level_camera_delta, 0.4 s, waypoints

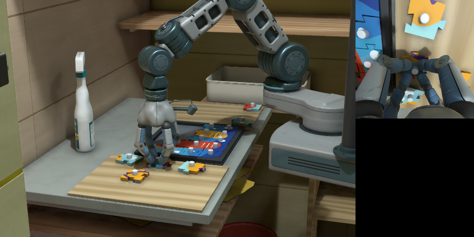R -62 577 1498, 0 100 0, -84 0 -54, 24, tips 0 -21 157, 21 0 158, 0 21 157, -21 0 158. Base. Camera 614, 0 30 95, 100 2 0

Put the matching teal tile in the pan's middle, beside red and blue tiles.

R500501500500501500488t500506500i493500500m500493500r507500500 B500500501
